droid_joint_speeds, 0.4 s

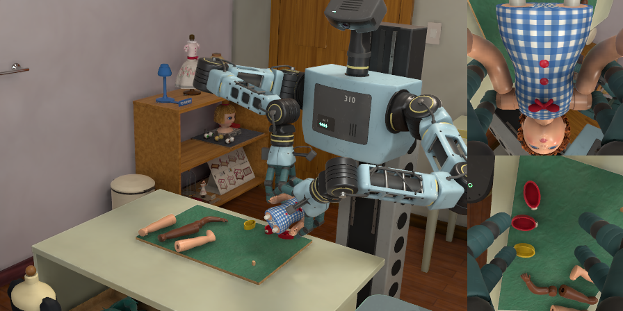R joints 103 22 -99 116 93 -75 66, 365 11 132, 9 10 -99, 88 46 12, 60, tips 19 -38 131, 19 38 131, -19 39 131, -19 -38 131. L joints 55 52 -51 95 116 -83 127, 458 133 155, -18 -74 -65, 10 -67 73, 95, tips 19 55 131, 19 -57 131, -19 -54 131, -19 53 131. Torso joints 496. Base. Camera 1448 972 733, -65 -69 -32, -73 68 2

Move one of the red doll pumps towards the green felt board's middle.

[-0.16, -0.26, -0.13, -0.23, 0.00, -0.03, -0.18, 0.46, 0.000, 0.000, 0.000, 0.000, 0.000, 0.000, 0.000, 0.000, 0.000, 0.000, 0.000, 0.000, 0.08, 0.03, 0.01, 0.19, -0.16, -0.16, -0.36, 0.28, 0.000, 0.000, 0.000, 0.000, 0.000, 0.000, 0.000, 0.000, 0.000, 0.000, 0.000, 0.000, 0.000, 0.000, 0.000, 0.000]
